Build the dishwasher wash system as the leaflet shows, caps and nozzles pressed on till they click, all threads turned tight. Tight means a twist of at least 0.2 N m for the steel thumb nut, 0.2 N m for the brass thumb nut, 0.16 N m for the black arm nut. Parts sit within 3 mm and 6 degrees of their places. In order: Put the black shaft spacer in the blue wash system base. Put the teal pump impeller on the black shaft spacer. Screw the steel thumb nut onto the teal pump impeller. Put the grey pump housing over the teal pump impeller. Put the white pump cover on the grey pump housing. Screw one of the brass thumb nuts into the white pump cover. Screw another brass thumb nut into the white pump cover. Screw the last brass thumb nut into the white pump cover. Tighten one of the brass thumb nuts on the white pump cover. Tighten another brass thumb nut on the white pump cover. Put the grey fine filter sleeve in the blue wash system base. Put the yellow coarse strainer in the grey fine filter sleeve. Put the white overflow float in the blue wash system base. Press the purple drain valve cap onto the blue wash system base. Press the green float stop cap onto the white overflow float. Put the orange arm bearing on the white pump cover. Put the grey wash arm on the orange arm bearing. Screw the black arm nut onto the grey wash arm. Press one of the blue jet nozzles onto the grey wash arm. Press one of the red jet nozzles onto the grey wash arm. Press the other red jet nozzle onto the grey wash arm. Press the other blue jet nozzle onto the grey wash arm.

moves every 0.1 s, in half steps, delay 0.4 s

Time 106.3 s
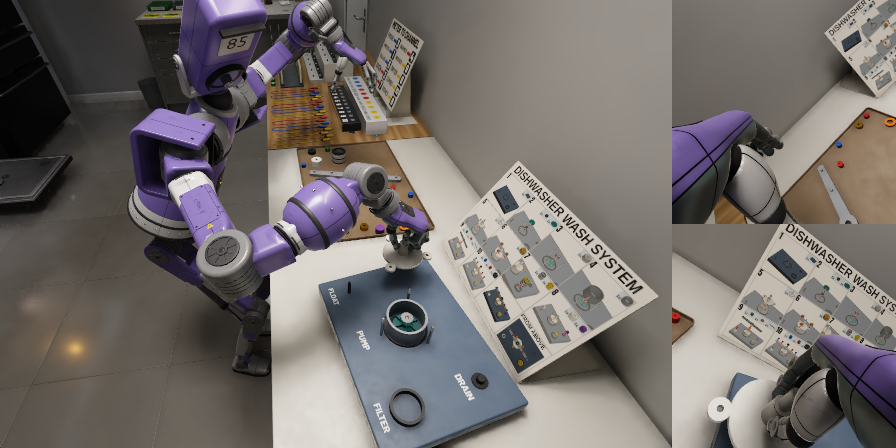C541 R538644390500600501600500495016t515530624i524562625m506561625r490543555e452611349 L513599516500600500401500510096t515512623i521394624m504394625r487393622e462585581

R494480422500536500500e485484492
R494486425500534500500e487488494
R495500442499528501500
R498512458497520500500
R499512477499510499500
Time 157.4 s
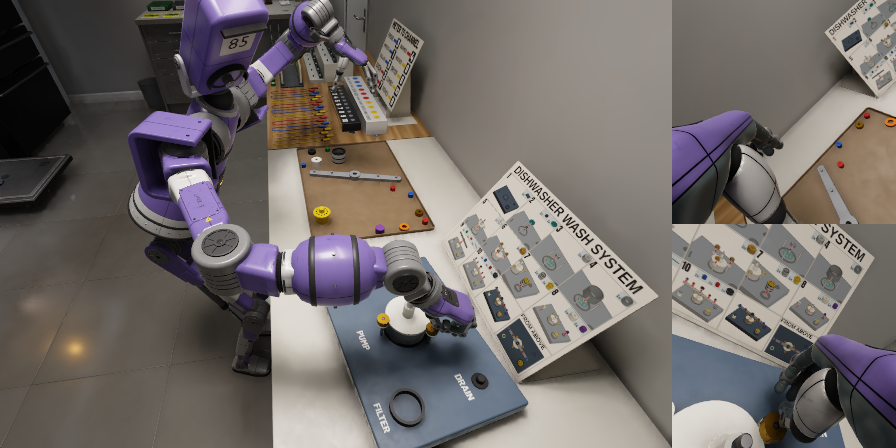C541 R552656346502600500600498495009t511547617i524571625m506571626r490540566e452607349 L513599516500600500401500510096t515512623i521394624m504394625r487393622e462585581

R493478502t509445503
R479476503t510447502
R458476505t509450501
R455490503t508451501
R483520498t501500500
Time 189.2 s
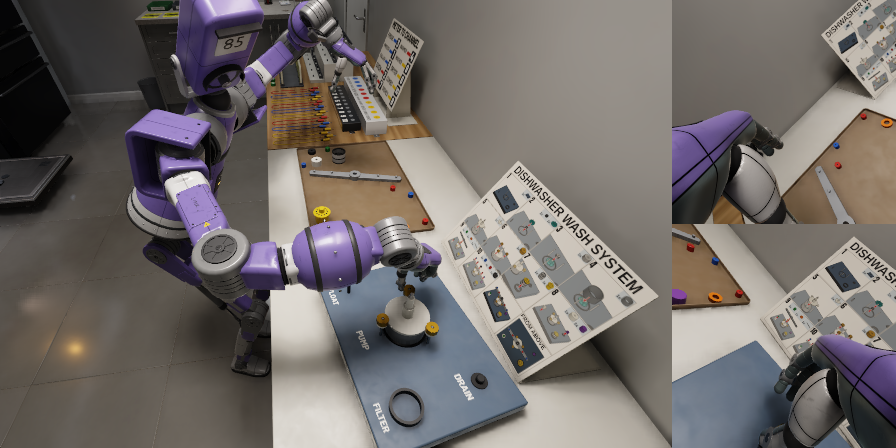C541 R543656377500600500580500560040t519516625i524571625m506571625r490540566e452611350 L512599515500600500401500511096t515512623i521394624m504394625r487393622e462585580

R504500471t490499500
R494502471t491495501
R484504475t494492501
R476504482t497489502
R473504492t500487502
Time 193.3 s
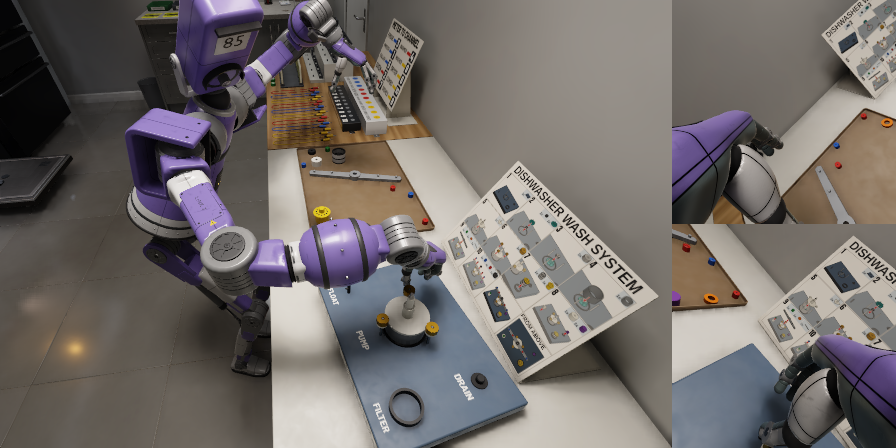C541 R546656378500600500580500560031t522524624i524571625m506571625r490540566e456611352 L512599515500600500401500511096t515512623i521394624m504394625r487393622e462585580

R479504479t496491502
R474504487t500490502
R473500500t502493501
R477500511t504496501
R483500519t504498500
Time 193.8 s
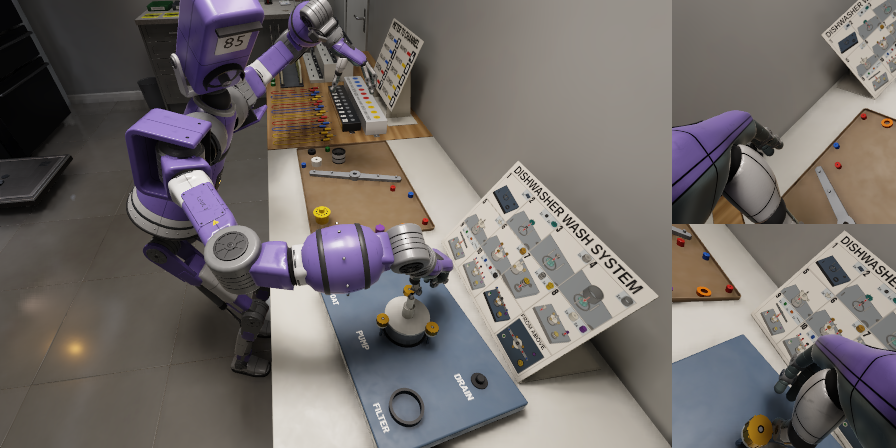C541 R546656371500600500580500560029t510527623i524571625m506571625r490540566e455611352 L512599515500600500401500511096t515512623i521394624m504394625r487393622e462585580

R491500525t505501500
R501500525
R511500523t503504500e513496506
R519500517t501506499e520494510
R525500509t500507499
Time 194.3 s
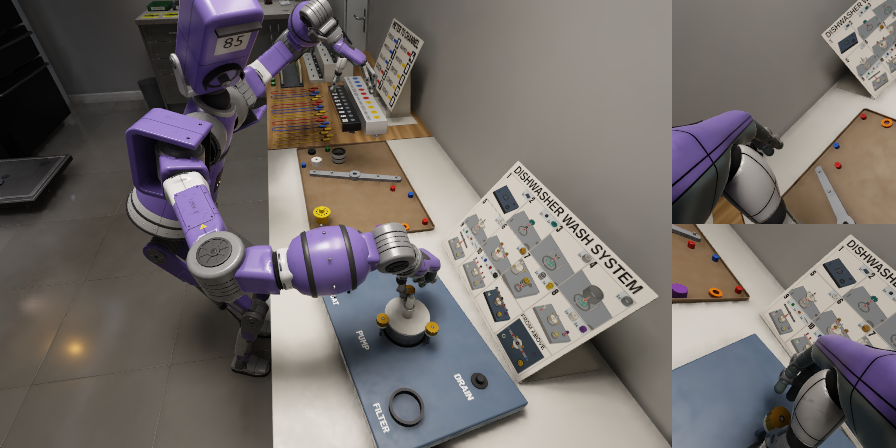C541 R540656374500600499580500560038t514517625i524571625m506571625r490540566e450612349 L512599515500600500401500511096t515512623i521394624m504394625r487393622e462585580

R527500497t498506499
R525500487t496505499
R518500476t493503500
R510502471t492500500
R498502469t492497501
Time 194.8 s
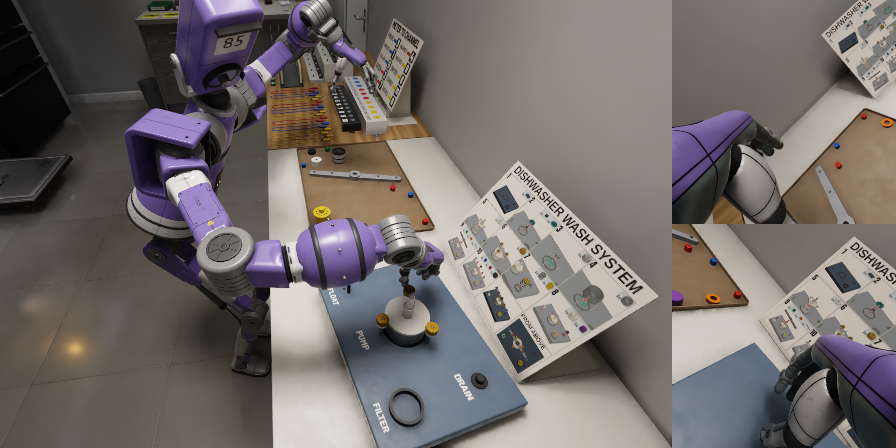C541 R545656378500600500580500560034t521522624i524571625m506571625r490540566e455611352 L512599515500600500401500511096t515512623i521394624m504394625r487393622e462585580

R487504472t494493501
R478504480t497491501
R472502489t500491501
R473500500t502493501
R473498506t504496501
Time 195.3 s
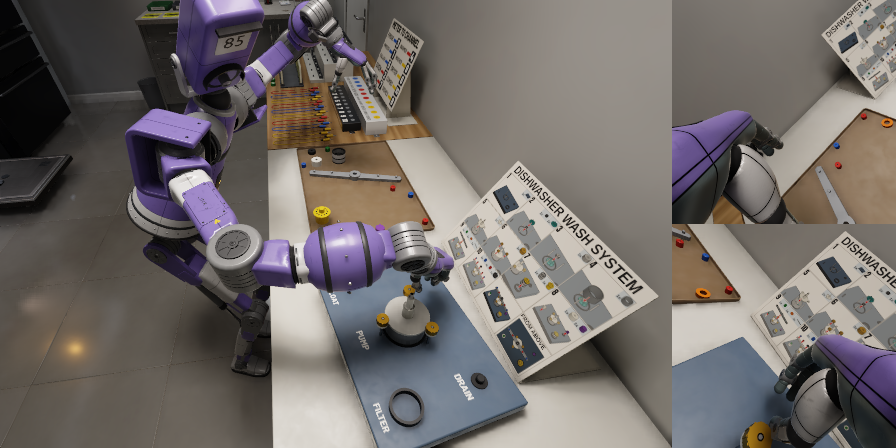C541 R547656372500600500580500560026t511529623i524571625m506571625r490540566e456611352 L512599515500600500401500511096t515512623i521394624m504394625r487393622e462585580

R483500507t504498501
Rt504501500
Rt502503500
Rt502504499
R499500499
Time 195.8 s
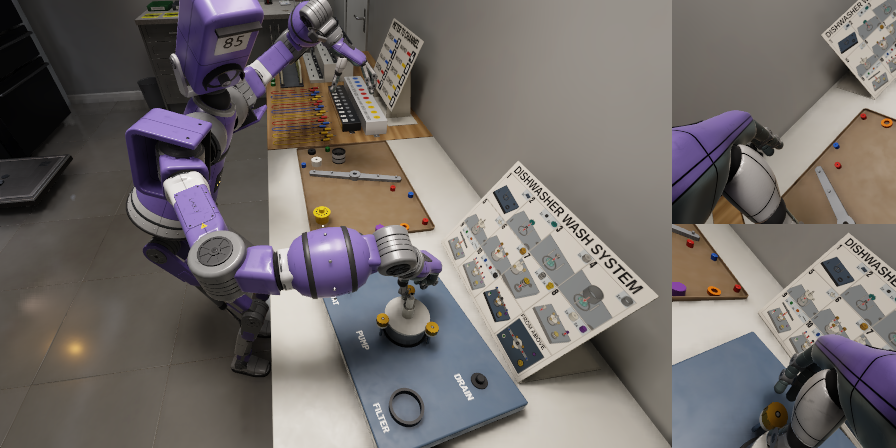C541 R540656372500600499580500560037t513519625i524571625m506571625r490540566e450611349 L512599515500600500401500511096t515512623i521394624m504394625r487393622e462585580

R496500496t501503499
R491500492t501503500
Rt500501500
hold
R499500501t499499500
hold
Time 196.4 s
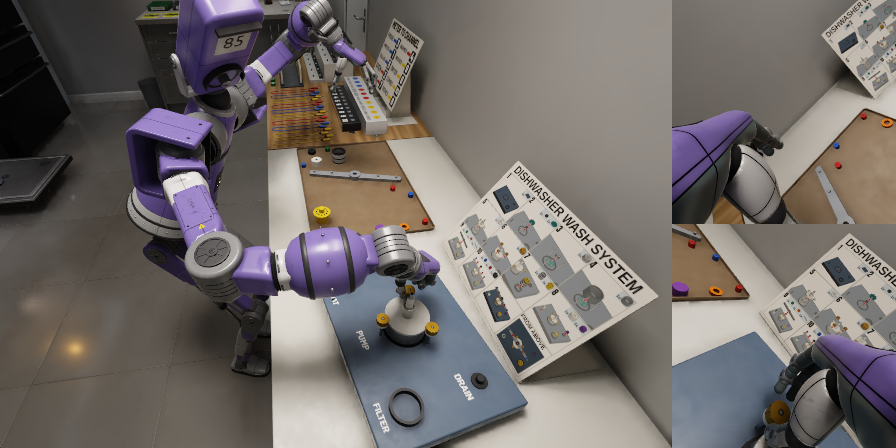C541 R540656371500600500580500560033t515523624i524571625m506571625r490540566e449611349 L512599515500600500401500511096t515512623i521394624m504394625r487393622e462585580

hold
Rt500502500i500498500m501498500
Rt500504500i500495500m501496500
hold
Rt500503500i500495500m500496500
Rt500503500i500495500m500496500
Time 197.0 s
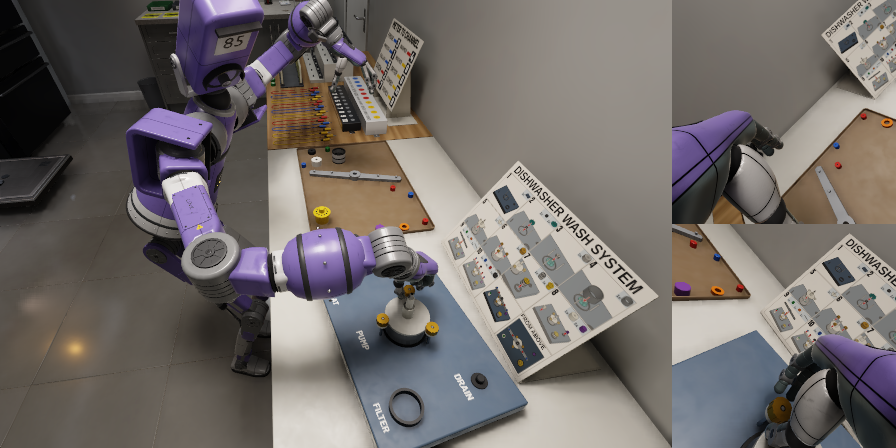C541 R539656371500600500580500560032t515523624i524570625m506570625r490540566e448611348 L512599515500600500401500511096t515512623i521394624m504394625r487393622e462585580

Rt500503500i500495500m500496500
Rt500503500i500495500m500496500
Rt500499500i499499500m499500500
Rt501510497i499495498m499496498r500500499
Rt502522493i498490496m499491496r500500497
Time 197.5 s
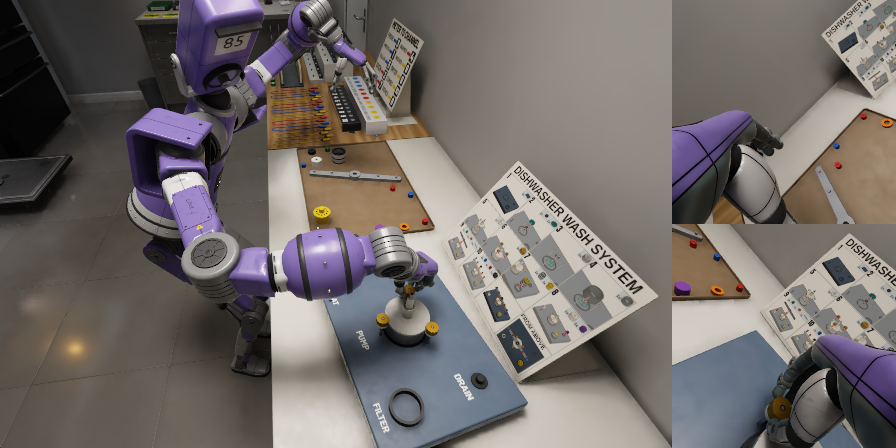C541 R539656371500600500580500560020t515528624i524563625m507564625r490540566e448611348 L512599515500600500401500511096t515512623i521394624m504394625r487393622e462585580

R501502499500502500500t502524492i498488496m500489496
R501500499500512500500t502518494i498491497m500492497r500500497
R503500500500522500500t502521493i498489496m500491496r500500497
R503500500500526500500t502522492i498488496m500490496
R503498500500528500500t502524491r500500497
R504498501500528500500t503527489i497487495m499489495
R506500500501528499500t503528489m499488495r500501497
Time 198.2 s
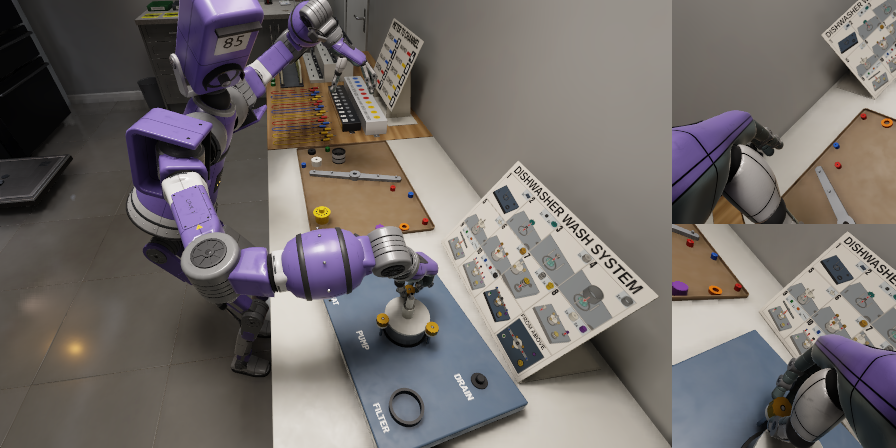C541 R539656371500600500583500555016t515530624i524561625m506562625r490541562e447611347 L512599515500600500401500511096t515512623i521394624m504394625r487393622e462585580

R506498500500528497500e491488495
R504498498499530499500t504528489r500501498
R504498498500530500500
R504498498500528500500r500501499
R504498498500528500500
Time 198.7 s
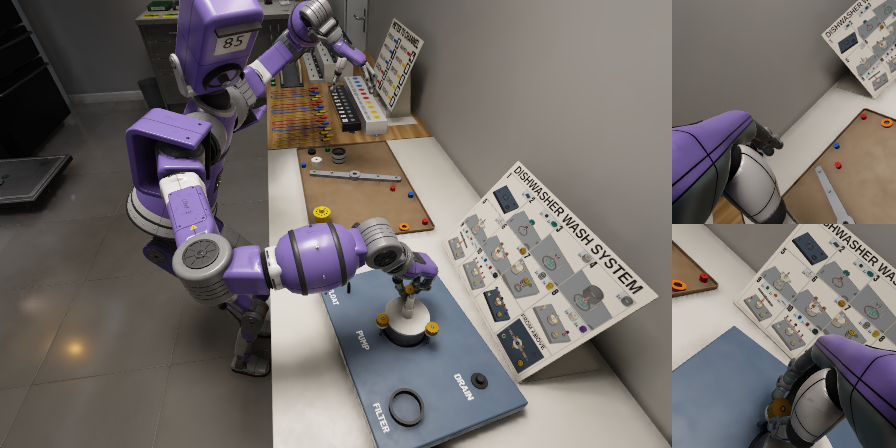C541 R539656371499600500594500535016t515530624i524560625m506561624r490541559e445610346 L512599515500600500401500511096t515512623i521394624m504394625r487393622e462585580

R504498498499528499500
R504498498500528497500
R504498498501528499500
R503498497500530500500
R503500497500530500500
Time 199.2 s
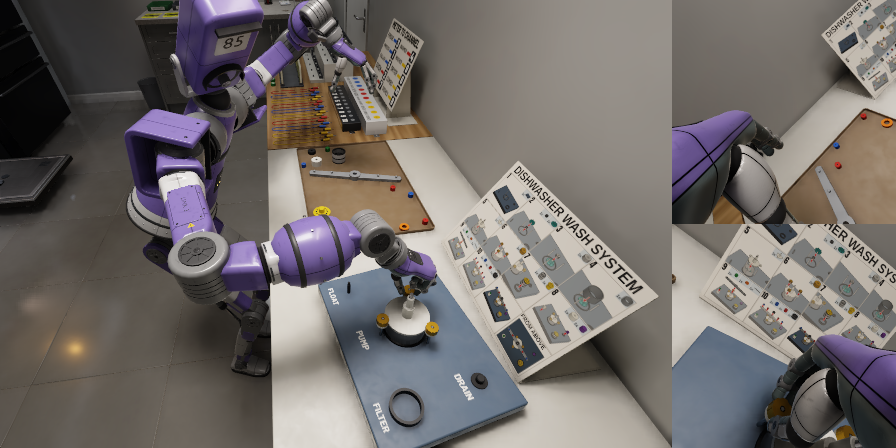C541 R539656371499600500600501507016t515530624i523560625m506561624r490543556e444609346 L512599515500600500401500511096t515512623i521394624m504394625r487393622e462585580

R503500497499528499500
R503498497499528499500
R503498497500530500500
R504498496500530500500
R503498497499528501500
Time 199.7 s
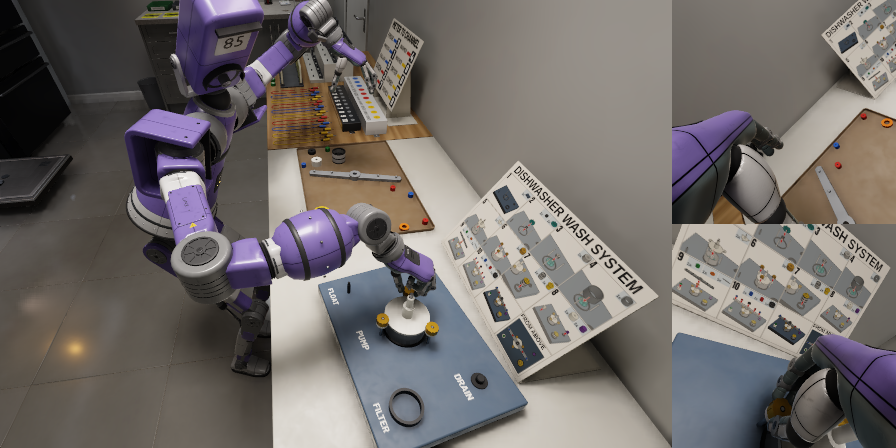C541 R539656371500600500599500483016t515530624i523560625m506561624r490543556e445609346 L512599515500600500401500511096t515512623i521394624m504394625r487393622e462585580

R501498496500528500500
R503500494499530499500
R501498496499530499500e520494510
R501498496499528501500
R501500496499530501500
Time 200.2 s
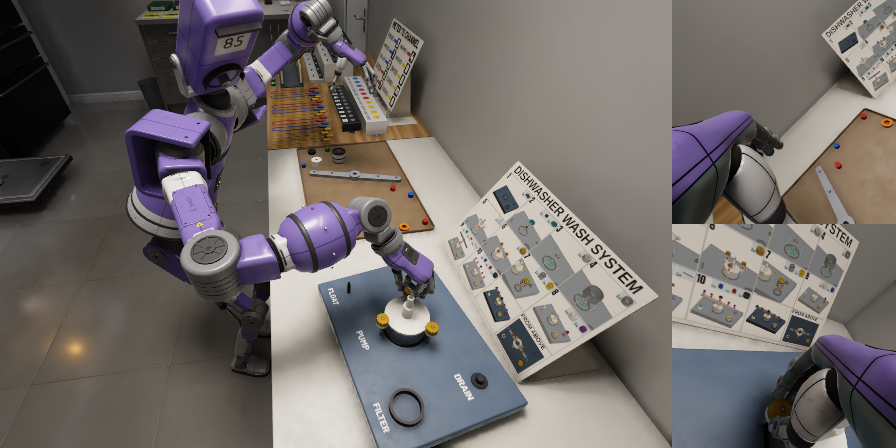C541 R539656371500600500590500456016t514530624i523560625m506562625r490543556e449610348 L512599515500600500401500511096t515512623i521394624m504394625r487393622e462585580

R500498494500530500500
R500498494500530500500
R500500494500528500500t507529489i498488496
R500498494497528500500
R500498494499518501500
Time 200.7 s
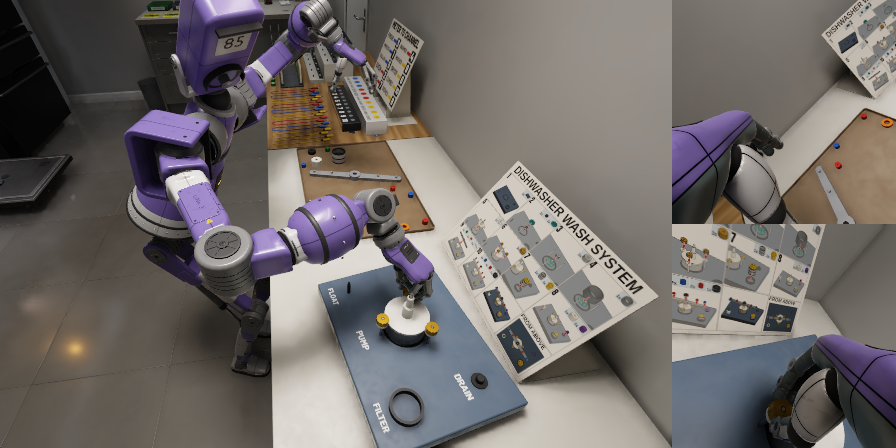C541 R540656371500600500575500434016t512530624i523560625m506562625r490543556e454610351 L512599515500600500401500511096t515512623i521394624m504394625r487393622e462585580

hold
Rt509529489
hold
Rt507522493i498492497m499490496
R497500497500498500500t502508498i499497499m500497499
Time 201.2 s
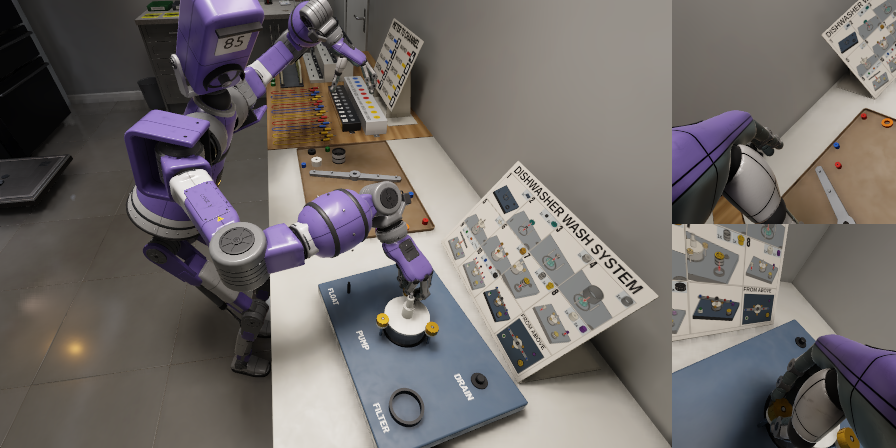C541 R540656371500600500561500421016t511530624i524559625m507562625r490543556e458610353 L512599515500600500401500511096t515512623i521394624m504394625r487393622e462585580

R496498499500496500500t500499500i500501500m500501500
Rt500499500i500501500m500501500
R499496499499496501500t500498500i500501500m500501500
R499496499499470501500t500498500i500501500m500502500
R497498500500442500500t501495500i500506500m500505500r500499501
R497500500500426500500t502494500i500510500m500507500r500499505e447492469
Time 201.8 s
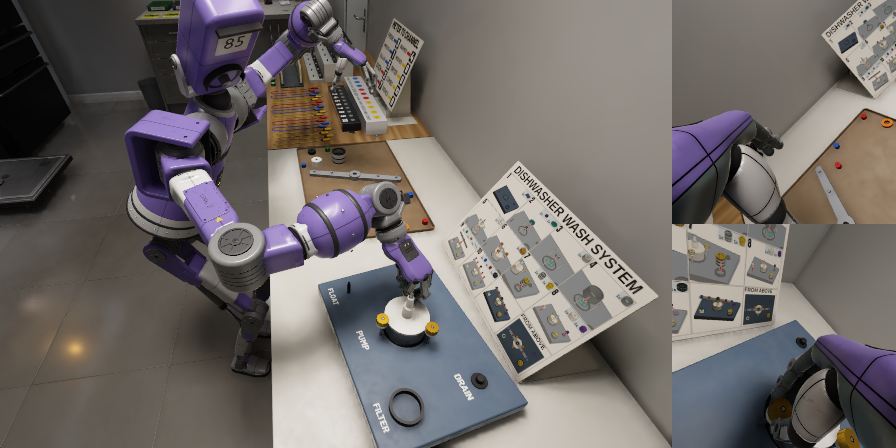C541 R539656370500600500563500422020t511528624i524561625m507564625r490543556e457610353 L512599515500600500401500511096t515512623i521394624m504394625r487393622e462585580

R499500499501420501500t502496500i499508500m500505500r500499505
R500500500501418501500t502499500r500499506
R500502500501424499500r500499505
R500502500501454499500
R500502500501482499500t501500500
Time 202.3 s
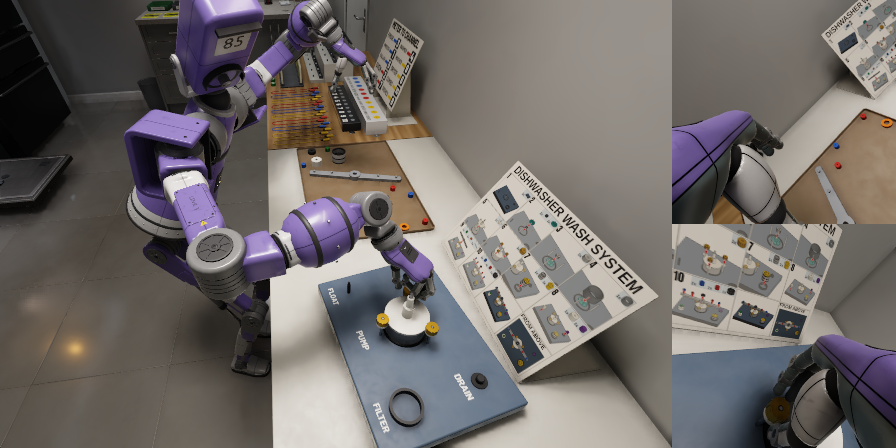C541 R539655370499600499593500463034t513522624i524571625m507571625r490541560e448609347 L512599515500600500401500511096t515512623i521394624m504394625r487393622e462585580

Rr500500501
R500502500
hold
hold
Rt500502501i500497500m500497500
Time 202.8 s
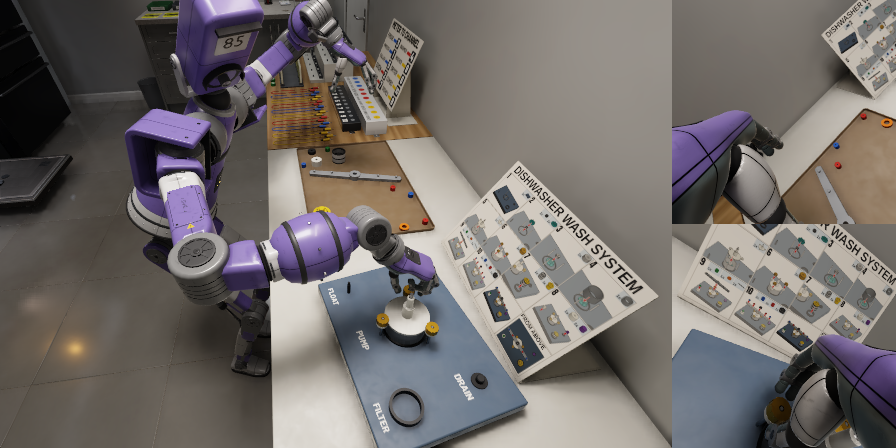C541 R539656371500600500600500498034t515522624i523572626m507571625r490540566e444609346 L512599515500600500401500511096t515512623i521394624m504394625r487393622e462585580

Rt500504501i500495500m500495500
Rt500504500i500495500m500495500
Rt500506500i500495500m500495500
Rt500506500i500495500m500495500
Rt500505500i500495500m500495500
Rt500500499i500494500m500499500
Rt500507498i500497499m499497498
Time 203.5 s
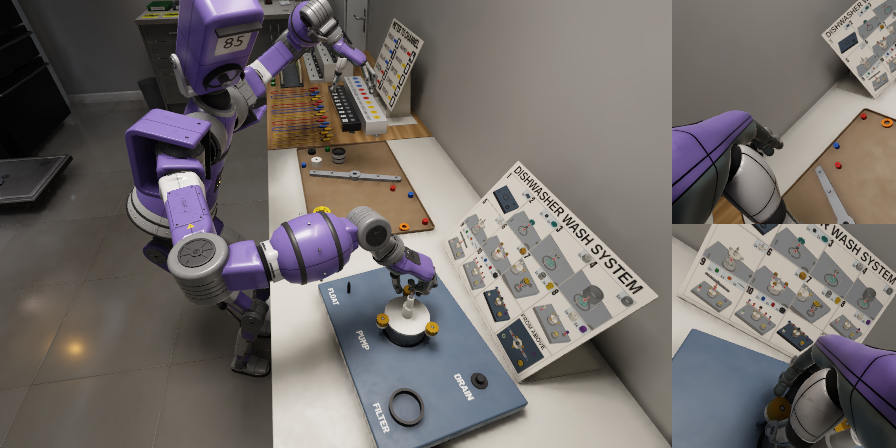C541 R539656370500600500600500498025t515526625i523567626m507566625r490540566e444609346 L512599515500600500401500511096t515512623i521394624m504394625r487393622e462585580

Rt502519494i499493497m499492496r500500498
Rt503528490i498488495m499487494r500500497
R500500500500502500500t502522493i498490497m500490497
R503500500500512500500m500490496r500500497
R506500500500524500500r500500497
R506500500500530500500
